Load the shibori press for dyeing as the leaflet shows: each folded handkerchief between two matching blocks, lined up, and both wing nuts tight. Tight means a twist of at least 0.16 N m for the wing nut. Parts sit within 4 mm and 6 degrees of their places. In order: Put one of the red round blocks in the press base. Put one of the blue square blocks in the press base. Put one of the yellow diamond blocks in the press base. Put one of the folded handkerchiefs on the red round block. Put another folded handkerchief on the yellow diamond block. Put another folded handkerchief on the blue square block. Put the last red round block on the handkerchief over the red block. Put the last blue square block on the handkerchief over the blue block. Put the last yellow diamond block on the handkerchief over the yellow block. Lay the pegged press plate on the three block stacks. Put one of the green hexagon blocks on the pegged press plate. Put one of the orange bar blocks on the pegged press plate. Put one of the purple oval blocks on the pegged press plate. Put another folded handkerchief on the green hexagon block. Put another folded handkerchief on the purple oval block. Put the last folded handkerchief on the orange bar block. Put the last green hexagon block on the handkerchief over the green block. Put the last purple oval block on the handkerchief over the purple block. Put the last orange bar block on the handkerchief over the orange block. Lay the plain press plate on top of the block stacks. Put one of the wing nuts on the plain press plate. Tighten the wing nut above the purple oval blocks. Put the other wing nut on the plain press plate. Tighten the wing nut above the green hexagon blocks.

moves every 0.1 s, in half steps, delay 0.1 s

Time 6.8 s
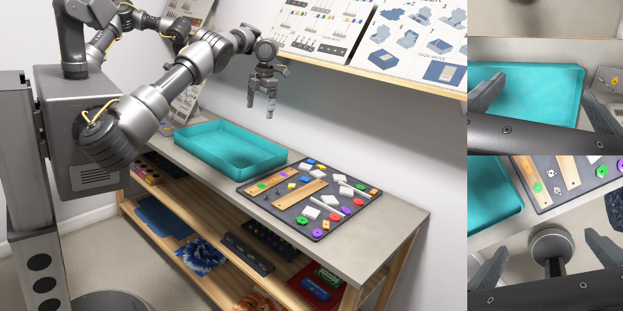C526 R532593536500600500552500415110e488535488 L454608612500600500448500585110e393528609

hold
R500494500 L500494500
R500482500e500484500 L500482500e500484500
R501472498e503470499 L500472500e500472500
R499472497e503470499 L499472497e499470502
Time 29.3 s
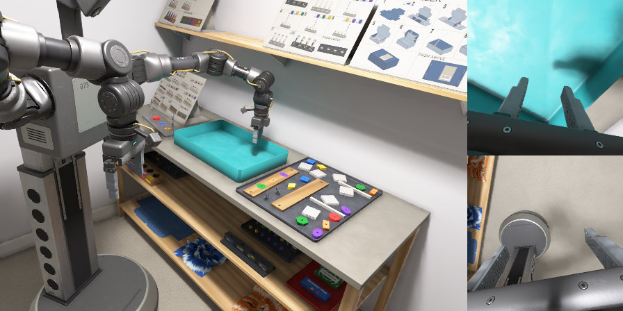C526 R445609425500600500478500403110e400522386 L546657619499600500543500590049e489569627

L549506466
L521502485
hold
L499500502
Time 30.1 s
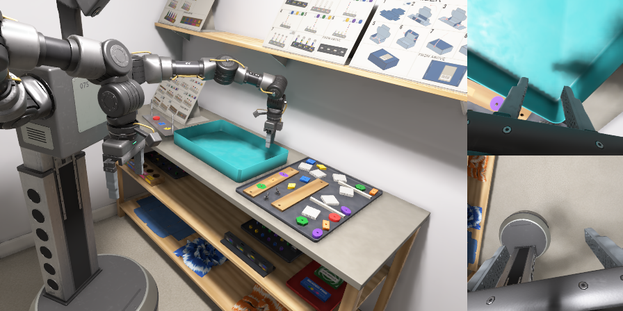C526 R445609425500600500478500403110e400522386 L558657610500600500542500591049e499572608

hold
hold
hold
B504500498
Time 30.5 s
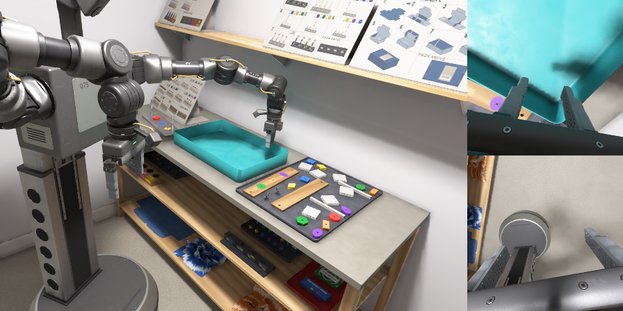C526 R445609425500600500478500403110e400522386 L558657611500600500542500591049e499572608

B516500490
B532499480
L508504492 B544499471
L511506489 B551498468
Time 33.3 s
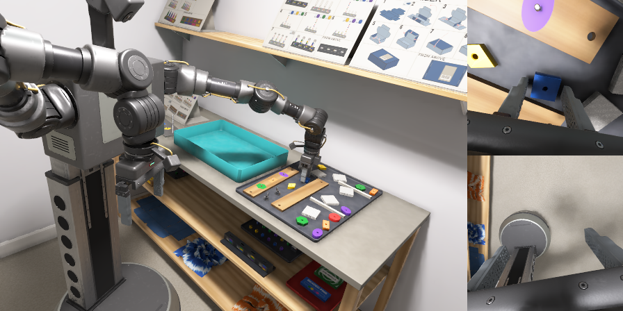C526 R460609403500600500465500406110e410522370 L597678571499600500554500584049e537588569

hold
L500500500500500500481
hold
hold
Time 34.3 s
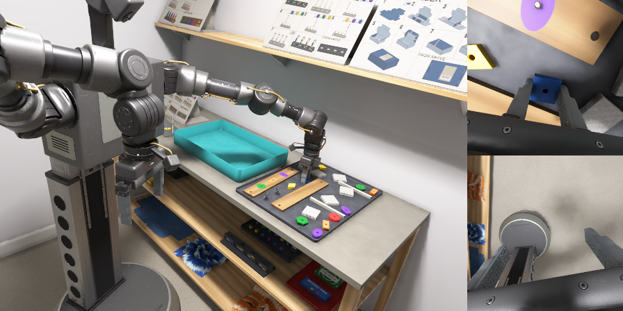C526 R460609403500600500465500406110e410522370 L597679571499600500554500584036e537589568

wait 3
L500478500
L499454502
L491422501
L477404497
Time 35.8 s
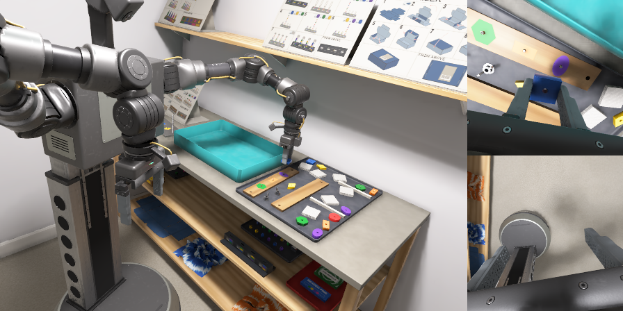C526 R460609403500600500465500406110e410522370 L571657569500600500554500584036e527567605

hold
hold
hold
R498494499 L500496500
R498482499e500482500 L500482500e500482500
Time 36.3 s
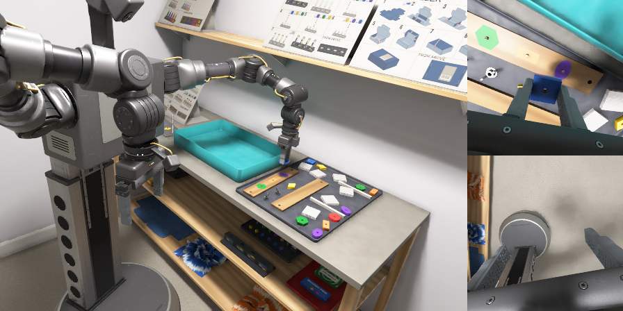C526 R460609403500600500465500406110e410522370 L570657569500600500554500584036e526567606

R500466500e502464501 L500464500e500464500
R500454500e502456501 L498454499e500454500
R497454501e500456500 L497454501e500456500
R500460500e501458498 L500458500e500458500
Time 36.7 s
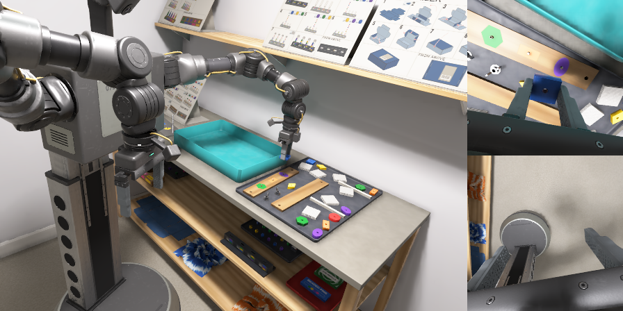C526 R460602403500600500465500406110e410515370 L570650569500600500554500584036e526561606

R500474500e503470499 L500474500e501470498
hold
hold
hold
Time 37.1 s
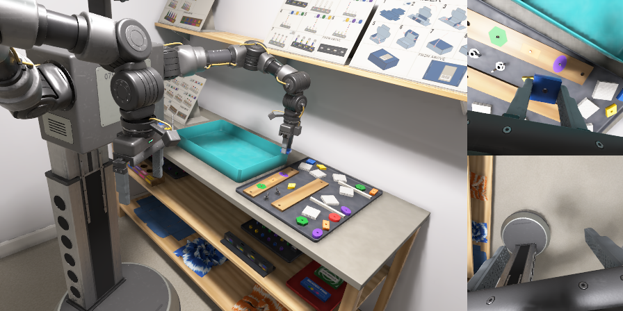C526 R460596403500600500465500406110e410509370 L570644569500600500554500584036e526555606

hold
hold
L485498515
L466498534
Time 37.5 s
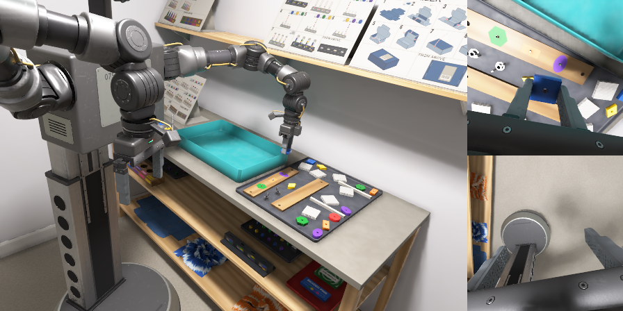C526 R460596403500600500465500406110e410509370 L570644569500600500554500584036e526555606

L443500559
L424502579500502500500
L409504592500506500500
L406504595500510500500
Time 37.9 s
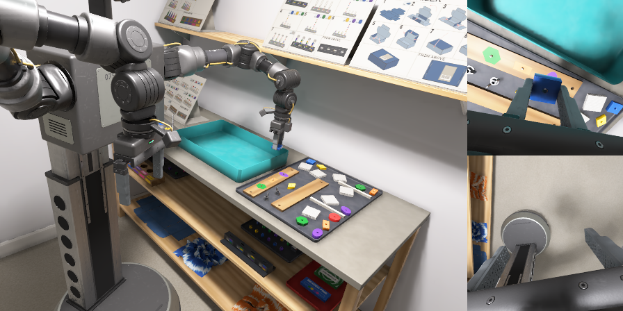C526 R460596403500600500465500406110e410509370 L559645580500600500555500584036e517557619

L404504594500512500500
L408504590499512502500
L423504574499512502500
L437504563502510501500
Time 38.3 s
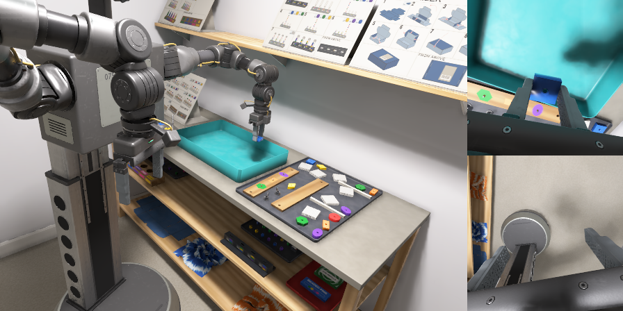C526 R460596403500600500465500406110e410509370 L539646600501600499561500579036e496563639

L447502554502510501500e433506535
L440504560501512503500e425490534
L423504576499514502500e402474537
L410502590500516500500e386454535
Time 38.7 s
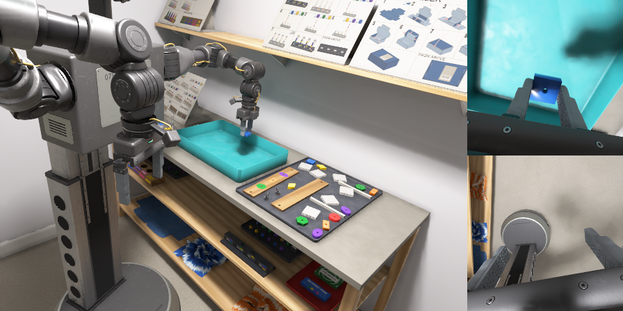C526 R460596403500600500465500406110e410509370 L526646613500600500568500574036e479564647

L406500595501518498500e389434523
L403498598501518498500e388436514
L406496595500518500500e388456508
L407500593500518500500e393470501
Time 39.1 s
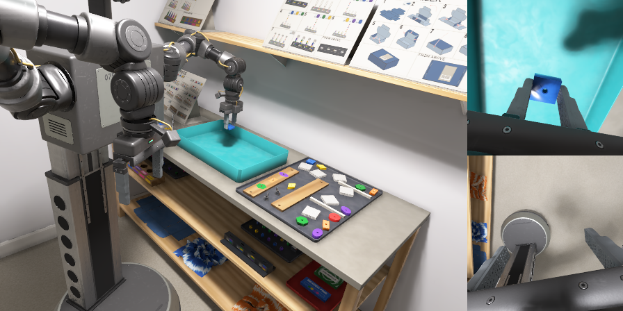C526 R460596403500600500465500406110e410509370 L507647633500600500576500564036e455553653

L405502597500518500500e400480495
L405500597500516500500
L404500594502514501500
L404500594502514501500
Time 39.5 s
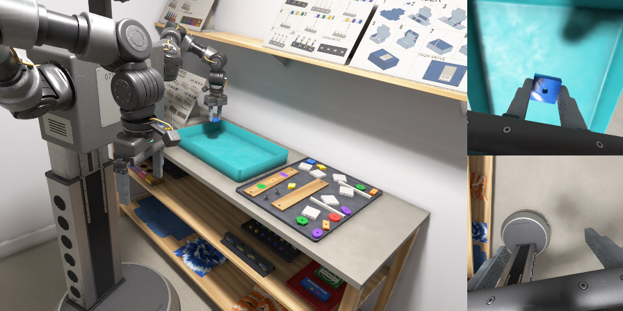C526 R460596403500600500465500406110e410509370 L487647654500600499584500554036e434547652

L406498595500512500500e439488485
L409498594500510500500e449496487
L413500589e465496490
L423500576
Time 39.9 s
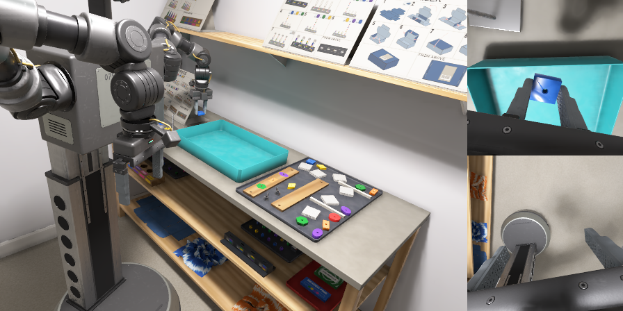C526 R460596403500600500465500406110e410509370 L467647674500600499588500547036e421545649

L445500555
L469500533
L488500514
hold
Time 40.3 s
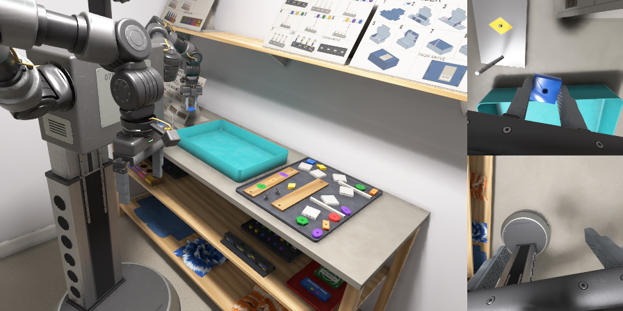C526 R460596403500600500465500406110e410509370 L455647687500600499589500546036e418544649

hold
hold
L501498498500502500500
hold
L498500499
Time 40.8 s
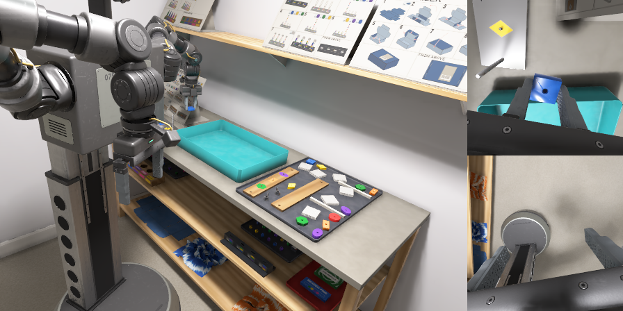C526 R460596403500600500465500406110e410509370 L455647687500600500589500546036e419544649

hold
L500500500 B496500502
B485500510
B470499522
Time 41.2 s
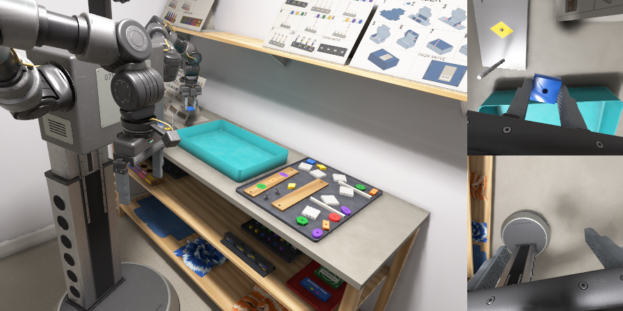C526 R460596404500600500465500406110e410509370 L453647687500600500589500545036e418544649

L490500504 B457499532
R488492508 B453498534
B458499529
B470499520
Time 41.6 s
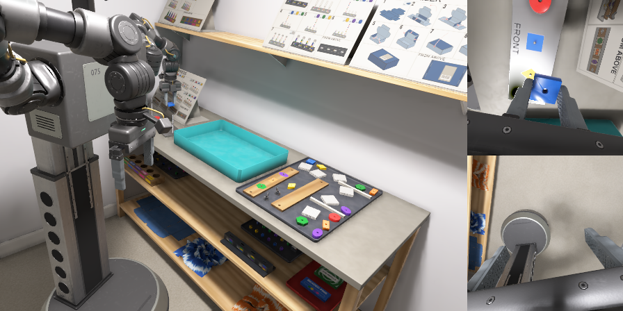C526 R452595418501600500474500404110e406509379 L420647700500600500585500553036e393544657

L514496493502500501500 B487500508
hold
L513498495
hold
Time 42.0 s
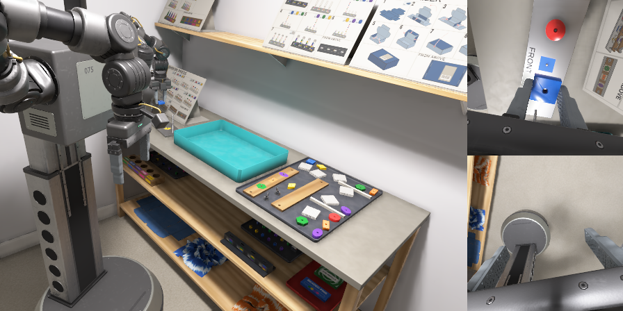C526 R451596421500600500476500403110e404509383 L412647702500600500583500555036e380544660

hold
hold
R498500499
hold
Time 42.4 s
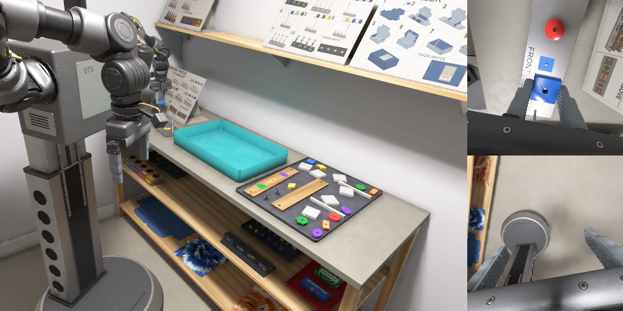C526 R449596422500600500476500403110e404509383 L411647703501600500583500555036e380544660

hold
hold
L497504501
L497520501
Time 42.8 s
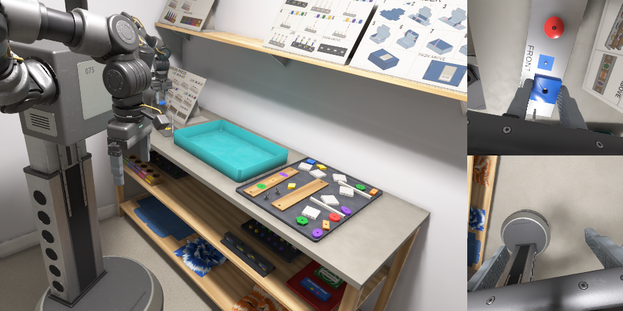C526 R450596421500600500476500403110e404509382 L412647702500600500583500555036e380544660

L502542501
L502572501
L501594503
L500596504
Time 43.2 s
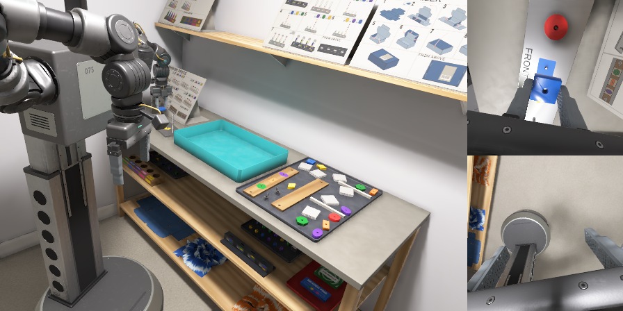C526 R450596421500600500476500403110e404509382 L412658702500600500583500555036e382550662

L501588503
L500560500
L501536498
L499520497
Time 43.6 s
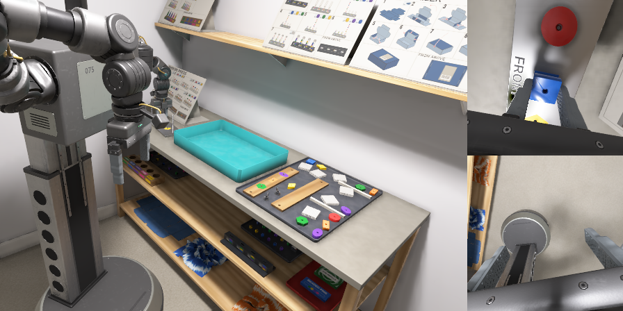C526 R450596421500600500476500403110e404509382 L412675703500600500583500555036e385564664

L501514498
L497508501
hold
L500502500
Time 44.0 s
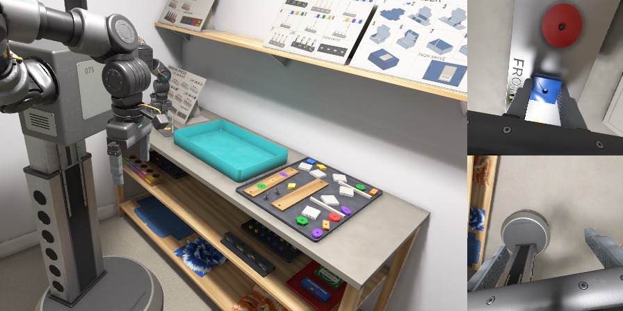C526 R450596421500600500476500403110e404509382 L412677703500600500583500555036e386566664

hold
hold
L500502500500500500511
hold
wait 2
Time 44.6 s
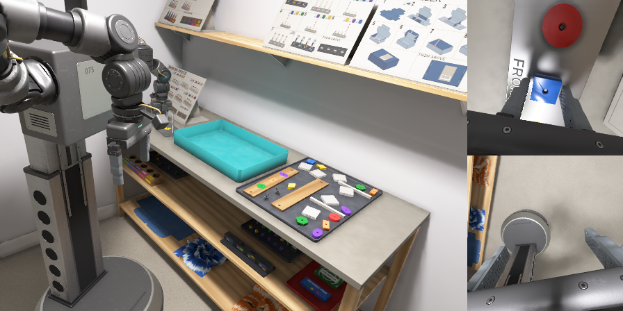C526 R450596421500600500476500403110e404509382 L412677703500600500583500555047e386566664

L500488500
L500468500
L504440495
L514412486
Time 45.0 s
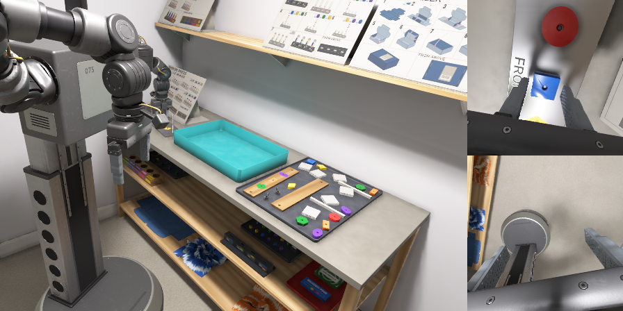C526 R450596421500600500476500403110e404509382 L412673703500600500583500555047e385564664

L532400470498504499491e485426489
L552402453498512499500e491434490
L571418439498520499500e507440494
L585442427500524500500e523454501
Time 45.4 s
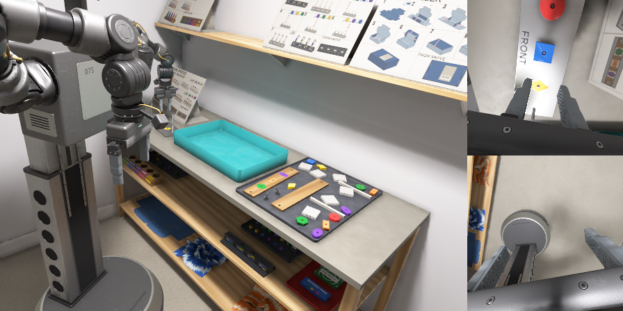C526 R450596421500600500476500403110e404509383 L421653696500600500586500550038e382550662

L595470418500526500500e536478508
L597488417498530499500e546498515
L599498413497532501500
L599500413497534501500
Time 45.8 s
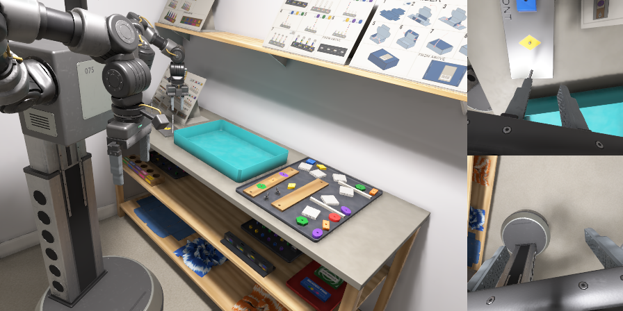C526 R450596421500600500476500403110e404509383 L440647678500600500595500532038e389544663

L598500415500536500500
L598500415500538500500e588520517
L597500413498538499500
L599500413498540499500
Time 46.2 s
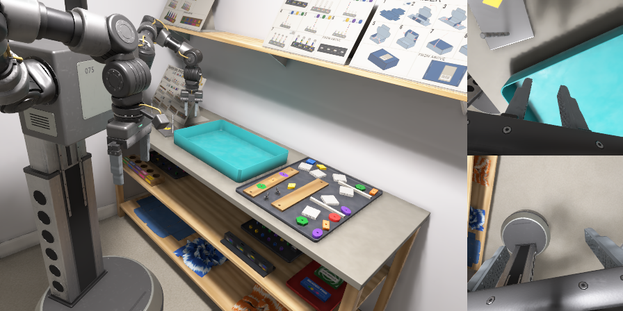C526 R450596421500600500476500403110e404509383 L461647660500600500600500505038e407546667

L597500417500540500500
L599500413500542500500
L596500415500542500500
L598500415500542500500
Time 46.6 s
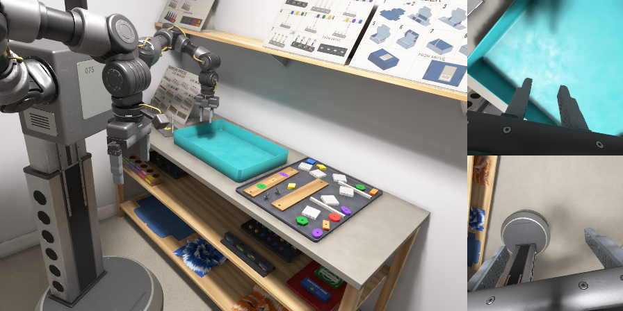C526 R450596421500600500476500403110e404509382 L482647642500600500597500475038e430551667

L598500415500542500500
L599500413500542500500
L592500419501540498500
L582500428501536498500e591530453
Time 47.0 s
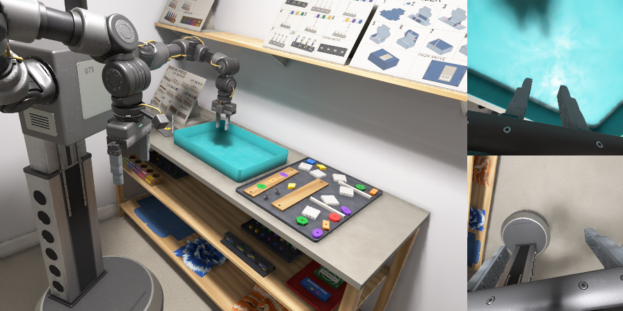C526 R450596421500600500476500403110e404509382 L503647623500600500584500446038e455562661

Re502498501 L575500434500534500500e584510450
L579498429500534500500e590494440
L589498422500536500500e595484427
L597498417500538500500e596472415
